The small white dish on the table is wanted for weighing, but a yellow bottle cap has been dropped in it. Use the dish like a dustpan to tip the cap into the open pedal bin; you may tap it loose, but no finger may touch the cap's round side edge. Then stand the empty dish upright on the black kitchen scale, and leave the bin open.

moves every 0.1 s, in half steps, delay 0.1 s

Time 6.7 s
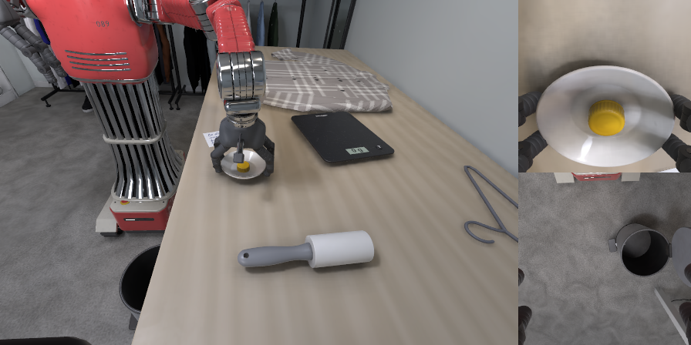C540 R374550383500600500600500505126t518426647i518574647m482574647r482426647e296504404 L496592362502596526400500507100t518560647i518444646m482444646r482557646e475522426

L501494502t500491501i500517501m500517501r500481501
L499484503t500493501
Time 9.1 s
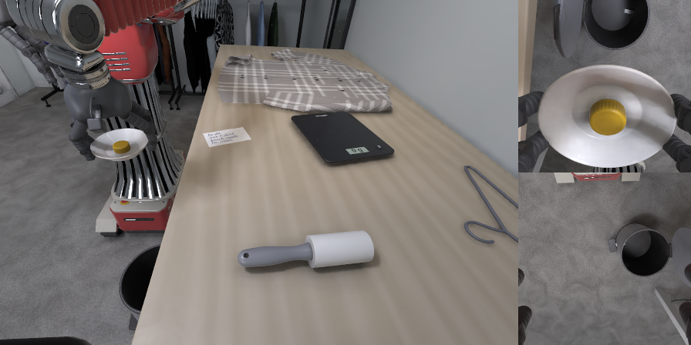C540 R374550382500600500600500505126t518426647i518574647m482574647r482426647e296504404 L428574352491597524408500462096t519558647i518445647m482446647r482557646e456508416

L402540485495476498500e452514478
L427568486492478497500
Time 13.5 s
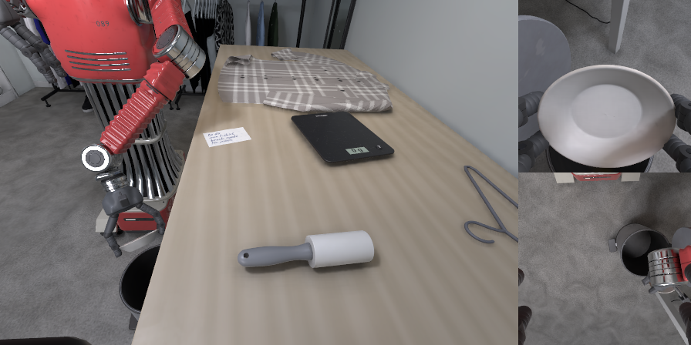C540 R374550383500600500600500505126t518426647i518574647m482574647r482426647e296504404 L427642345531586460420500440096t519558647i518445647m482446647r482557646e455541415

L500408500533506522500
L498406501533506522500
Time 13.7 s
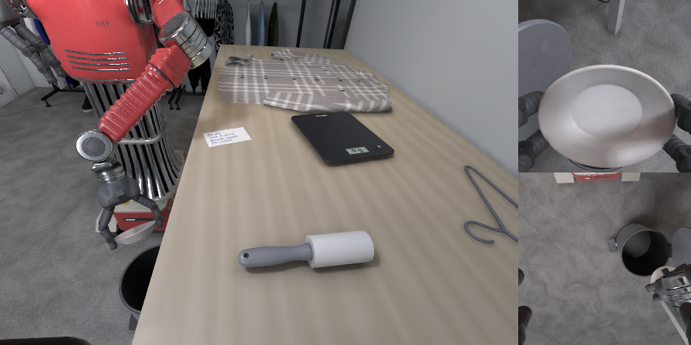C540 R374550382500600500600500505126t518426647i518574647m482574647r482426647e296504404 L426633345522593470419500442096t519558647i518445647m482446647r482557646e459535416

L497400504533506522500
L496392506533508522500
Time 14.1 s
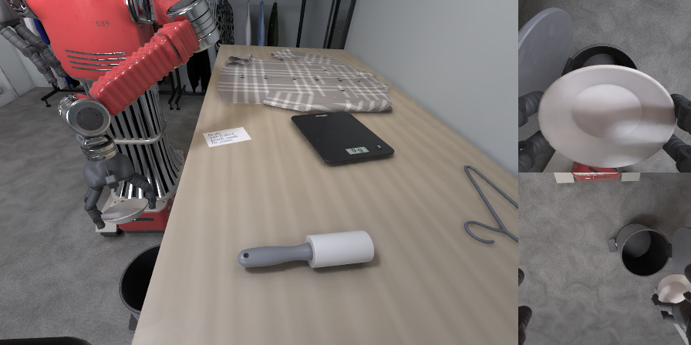C540 R374550382500600500600500505126t518426647i518574647m482574647r482426647e296504404 L425611347505599491415500447096t519558647i518445647m482446647r482557646e464526418

L492382517530510517500
L496382520529512515500
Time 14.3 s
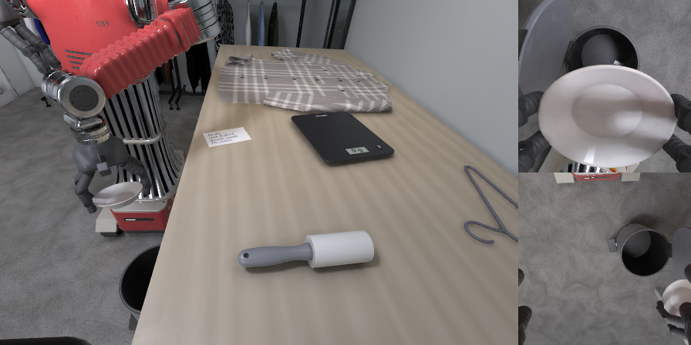C540 R374550382500600500600500505126t518426647i518574647m482574647r482426647e296504404 L424599349499600502413500450096t519558647i518445647m482446647r482557646e464522418

L509388529526516512500
L530396535523518511500e508458507
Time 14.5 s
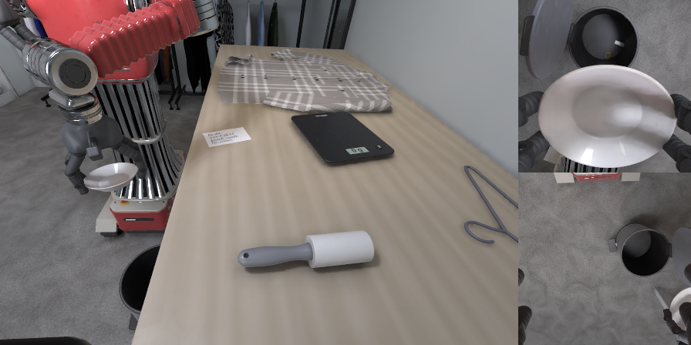C540 R374550382500600500600500505126t518426647i518574647m482574647r482426647e296504404 L424587352494599511411500455096t519558647i518445647m482446647r482557646e464519418

L557416541520518508500e526468518
L579436545516520506500e540476528
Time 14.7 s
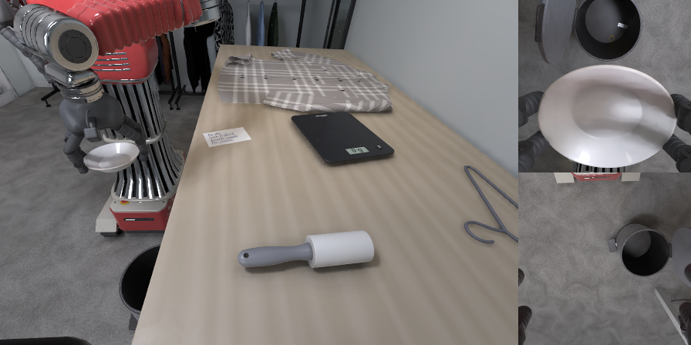C540 R374550383500600500600500505126t518426647i518574647m482574647r482426647e296504404 L429578356492598519408500461096t519558647i518445647m482446647r482557646e466515420

L596460548510520502500e555492536
L604476546504520500500e561496544
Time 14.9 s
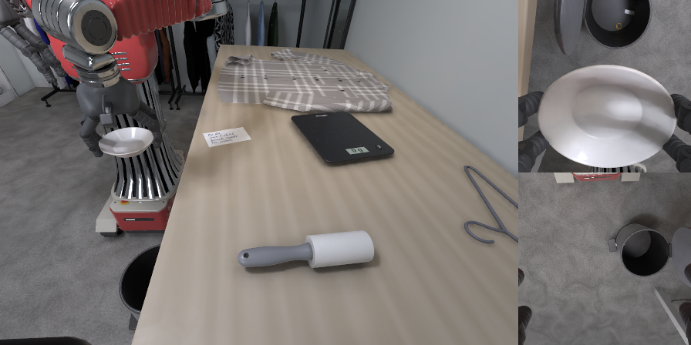C540 R374550383500600500600500505126t518426647i518574647m482574647r482426647e296504404 L439574361492597523405500469096t519558647i518445647m482446647r482557646e472513425

L606492545504518500500e557498546
L606494542502518499500
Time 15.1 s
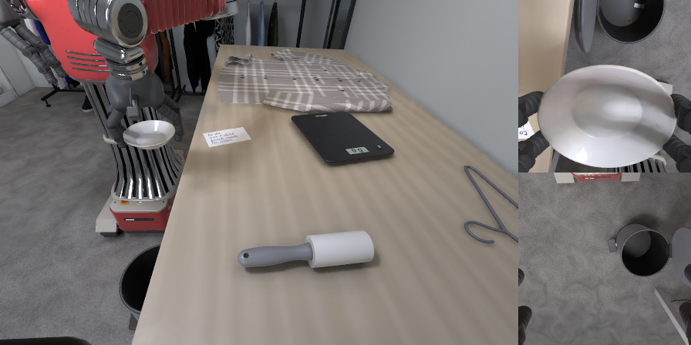C540 R374550382500600500600500505126t518426647i518574647m482574647r482426647e296504404 L450573366493597525403500475096t519558647i518445647m482446647r482557646e479513430

L606498545500518500500
L605496543500518500500
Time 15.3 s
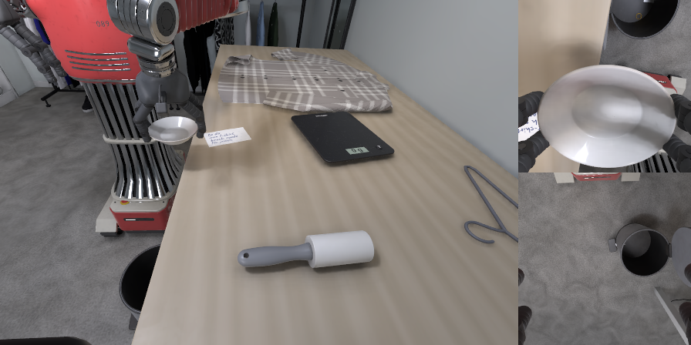C540 R374550383500600500600500505126t518426647i518574647m482574647r482426647e296504404 L462573371495597525402500482096t519558647i518445647m482446647r482557646e484513436

L606496542500518500500
L605496543501518497500
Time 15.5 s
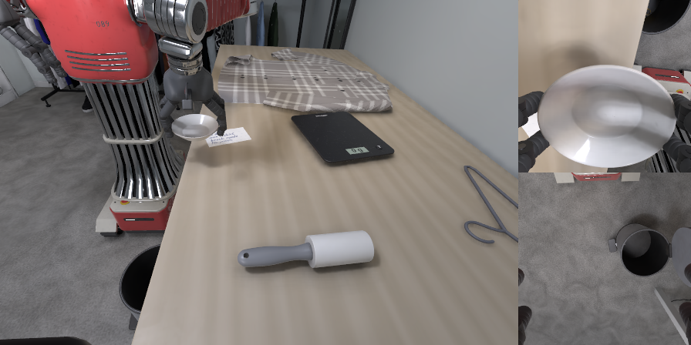C540 R374550382500600500600500505126t518426647i518574647m482574647r482426647e296504404 L473573375496597525401499488096t519558647i518445647m482446647r482557646e489514441

L605496543499518498500
L604496542500518500500
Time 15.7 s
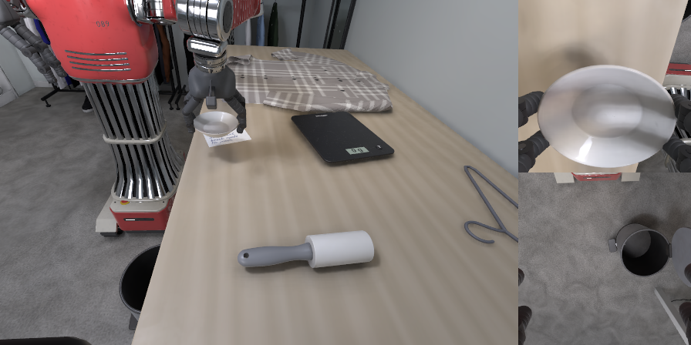C540 R374550383500600500600500505126t518426647i518574647m482574647r482426647e296504404 L484573380499597525400500495096t519558647i518445647m482446647r482557646e494515447

L605496543500516500500e529504542
L607496544502516499500e526502541
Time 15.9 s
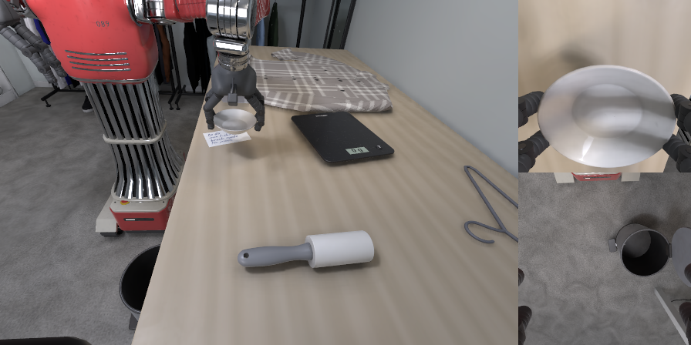C540 R374550382500600500600500505126t518426647i518574647m482574647r482426647e296504404 L495573384500597526400499501096t519558647i518445647m482446647r482557646e497516452

L607496544499518498500e521504539
L604498542499518498500e519506535
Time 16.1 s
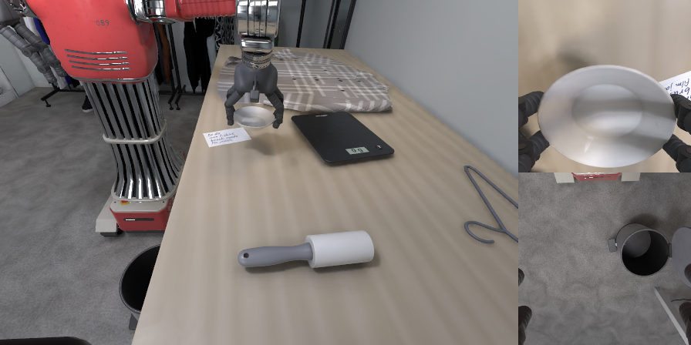C540 R374550383500600500600500505126t518426647i518574647m482574647r482426647e296504404 L507573389502597526400500508096t519558647i518445647m482446647r482557646e499516456

L605498543500518500500e517506532
L602498542500516500500
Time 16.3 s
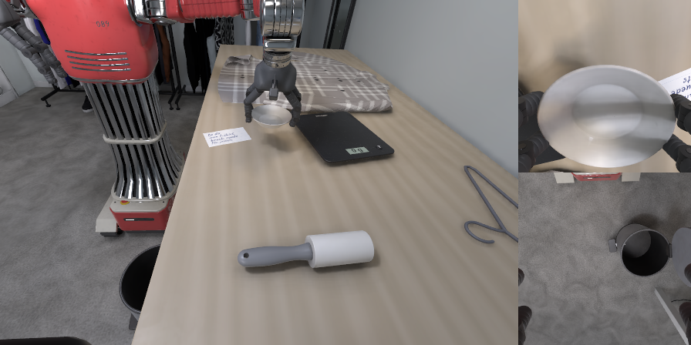C540 R374550382500600500600500505126t518426647i518574647m482574647r482426647e296504404 L518573394503597525401499514096t519558647i518445647m482446647r482557646e501517460

L600502543499514498500
L601504541501514497500
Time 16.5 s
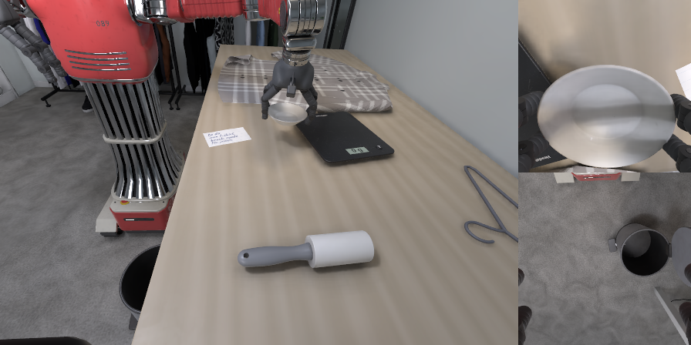C540 R374550383500600500600500505126t518426647i518574647m482574647r482426647e296504404 L529574399504597525402500519096t519558647i518445647m482446647r482557646e502518462

L596504539502514499500
L591504539500512500500t499493501i501515501m501513500r501481502
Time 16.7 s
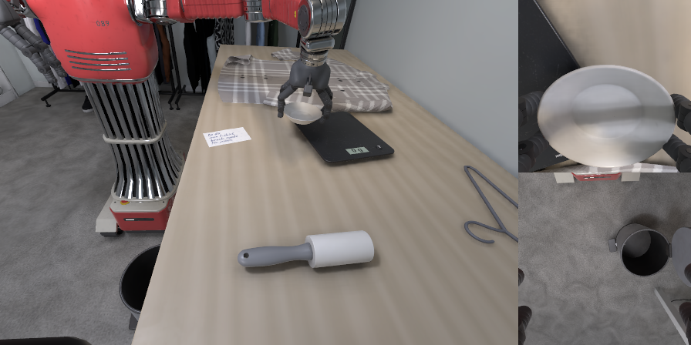C540 R374550382500600500600500505126t518426647i518574647m482574647r482426647e296504404 L539575403506597525403499524096t519558647i518445647m482446647r482557646e502519463

L589506538499510498500
L583508534499510498500
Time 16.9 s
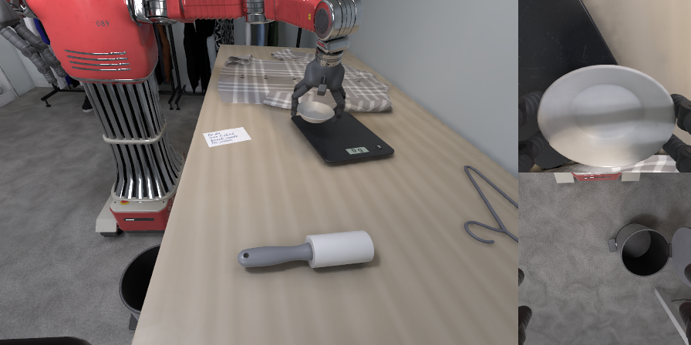C540 R374550383500600500600500505126t518426647i518574647m482574647r482426647e296504404 L549576407506597525404499528096t518558648i518445647m482446647r482557647e502519462

L573514527499508498500i501515501m501513500r501480501
L560524525499506498500
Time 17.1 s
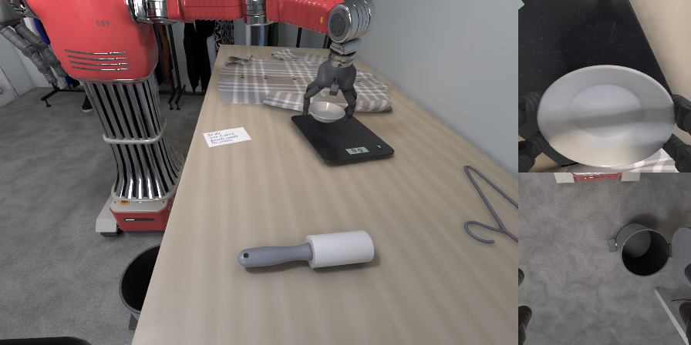C540 R374550383500600500600500505126t518426647i518574647m482574647r482426647e296504404 L557577410507597524405499531096t518558648i518445647m482446647r482557647e501520460

L541532516
L525536510
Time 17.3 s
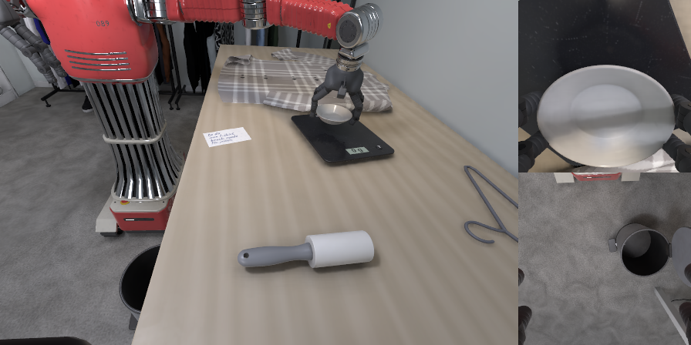C540 R374550383500600500600500505126t518426647i518574647m482574647r482426647e296504404 L562581412508597524405500532096t518558648i518445647m482446647r482557647e500523457

L509530505
L504522503
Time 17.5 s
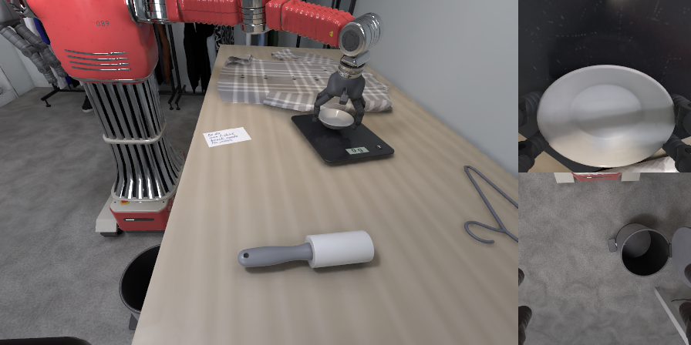C540 R374550382500600500600500505126t518426647i518574647m482574647r482426647e296504404 L563585412508597524405500532096t518558648i518445647m482446647r482557647e500524456

L501510502
hold
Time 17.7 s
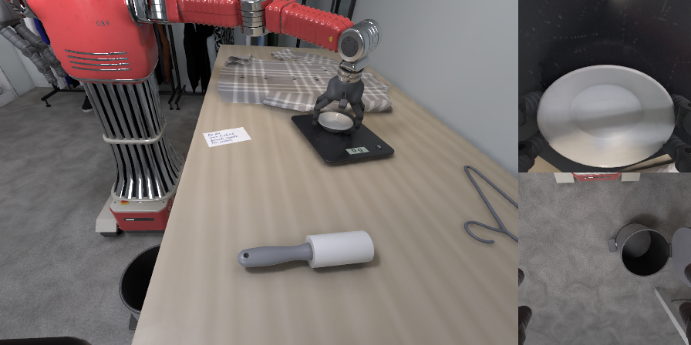C540 R374550383500600500600500505126t518426647i518574647m482574647r482426647e296504404 L563587412508597524405500532096t518558648i518445647m482446647r482557647e500525455

hold
hold
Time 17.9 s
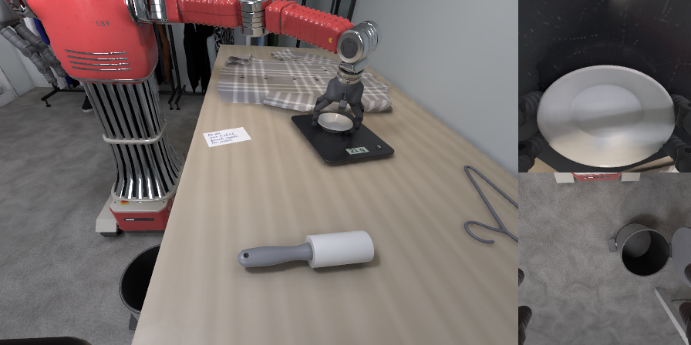C540 R374550382500600500600500505126t518426647i518574647m482574647r482426647e296504404 L563587412508597524405500532096t518558648i518445647m482446647r482557647e500525456

Lt500495501i500512501m500510501r500486501
Lt500498500i500504500m500504500r500495500
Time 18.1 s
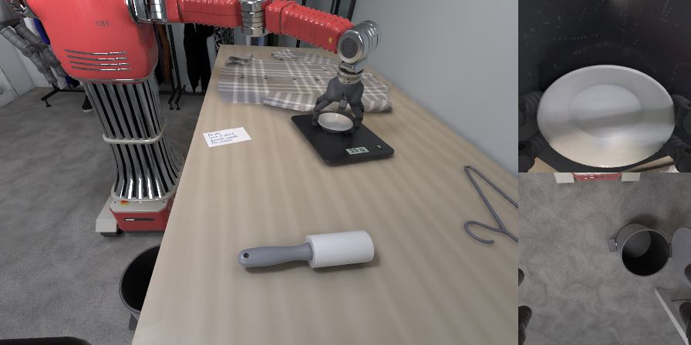C540 R374550382500600500600500505126t518426647i518574647m482574647r482426647e296504404 L563587412508597524405500532097t518558648i518445647m482446647r482557647e500525456

Lt500501500i500499500m500499500r500501500
hold
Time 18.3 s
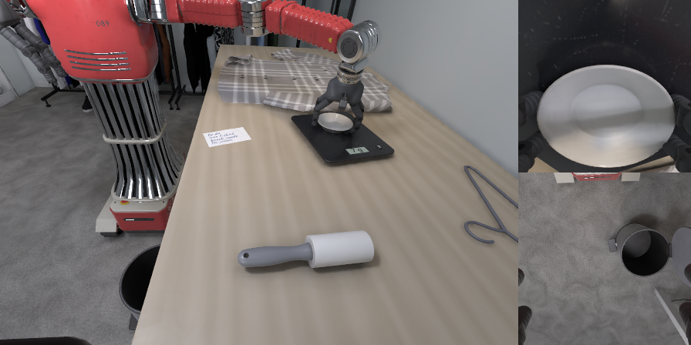C540 R374550382500600500600500505126t518426647i518574647m482574647r482426647e296504404 L563587412508597524405500532098t518559648i518444647m482445647r482558646e500525456

Lt500501500i500499500m500499500
Lt500501500i500499500m500499500r500501500
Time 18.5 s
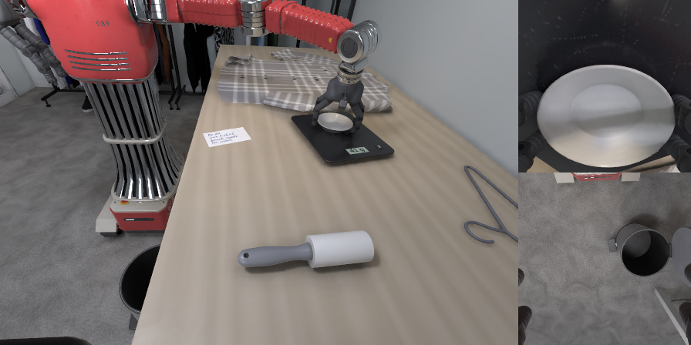C540 R374550382500600500600500505126t518426647i518574647m482574647r482426647e296504404 L563587413508597524405500532100t518559648i518443647m482444647r482559647e500525456

Lt500503500i500497500m500497500r500502500
Lt500506499i500493500m500491500r500507500
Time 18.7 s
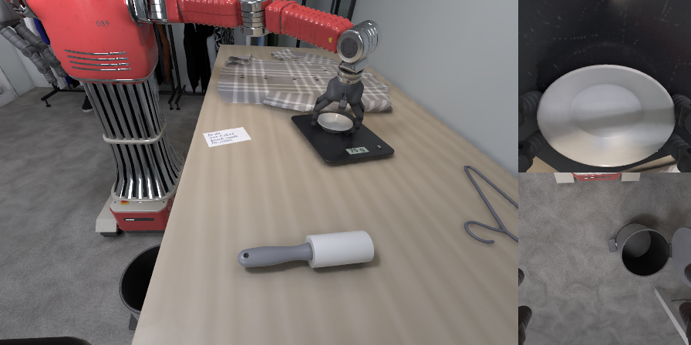C540 R374550383500600500600500505126t518426647i518574647m482574647r482426647e296504404 L563587413508597524405500532102t518560648i518442647m482443647r482560647e500525456

Lt500508499i500490500m500488500r500510500
Lt500505499m500491500r500507500
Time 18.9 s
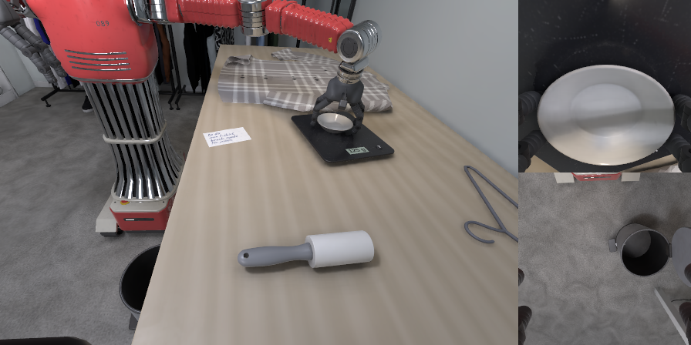C540 R374550383500600500600500505126t518426647i518574647m482574647r482426647e296504404 L563587413508597524405500532112t518565647i518437647m482437647r482565647e500525456

Lr500502500
hold
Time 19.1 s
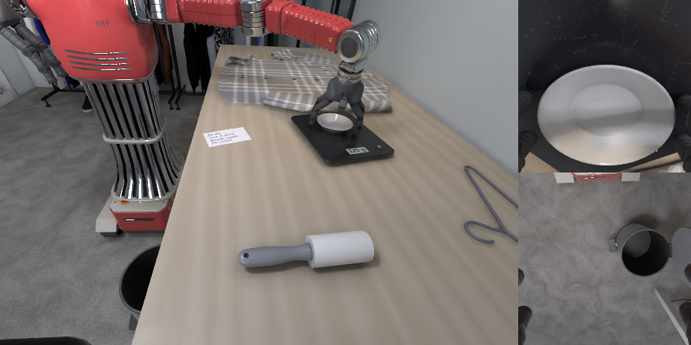C540 R374550383500600500600500505126t518426647i518574647m482574647r482426647e296504404 L563587413508597524405500532119t518567647i518432647m482432647r482568647e500525456

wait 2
L500494500
L498480501
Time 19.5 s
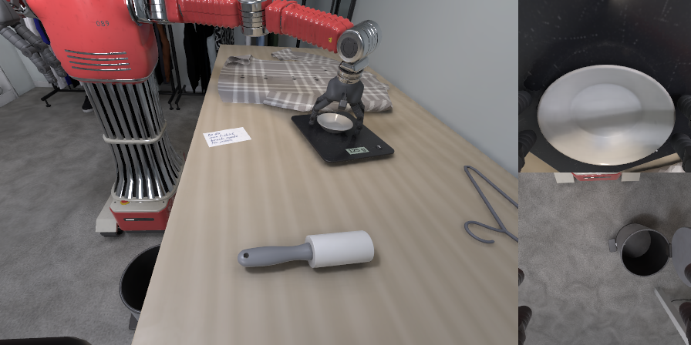C540 R374550383500600500600500505126t518426647i518574647m482574647r482426647e296504404 L563587412508597524405500532119t518567646i518432647m482432647r482567647e500525455

L494460501
L487440500
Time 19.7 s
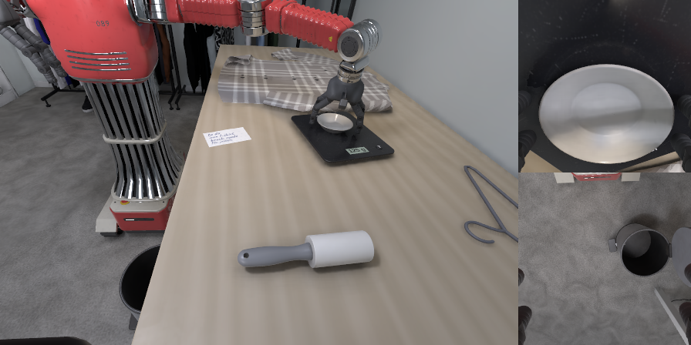C540 R374550382500600500600500505126t518426647i518574647m482574647r482426647e296504404 L563584412508597524405500532119t518567646i518432647m482432647r482567647e500523456

L477430498
L458436496
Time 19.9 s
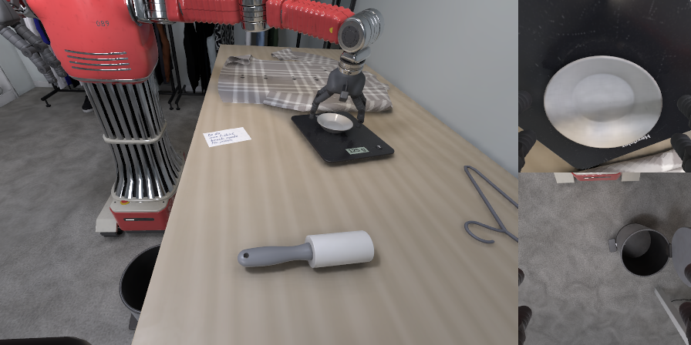C540 R374550383500600500600500505126t518426647i518574647m482574647r482426647e296504404 L561578412508597524405500532119t518567646i518432647m482432647r482567647e501520459

L443444492
L433450490e510478535
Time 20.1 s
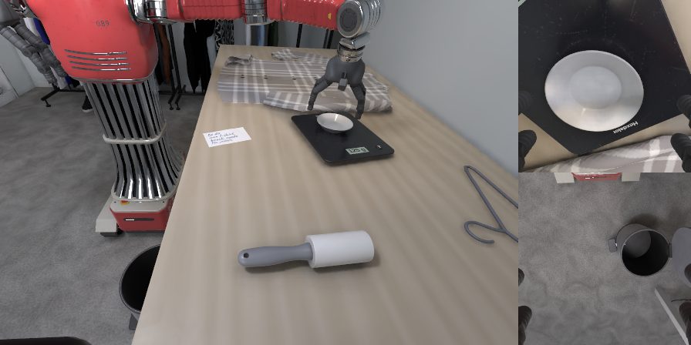C540 R374550382500600500600500505126t518426647i518574647m482574647r482426647e296504404 L556571411509597524405501532119t518567646i518432647m482432647r482567647e503518464

L432456488
L440462491501500502500
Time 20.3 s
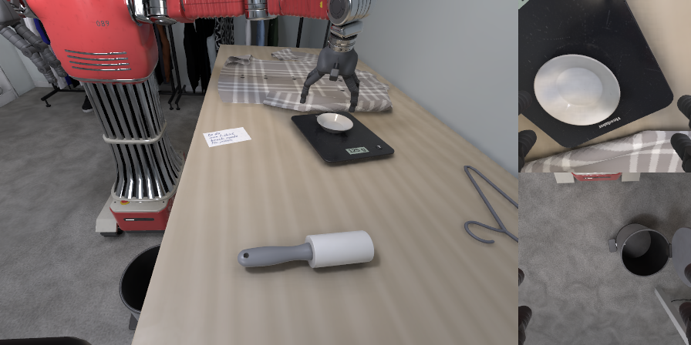C540 R374550383500600500600500505126t518426647i518574647m482574647r482426647e296504404 L549567409509597524405501532119t518567646i518432647m482432647r482567647e504516467

L455470495
L475482499
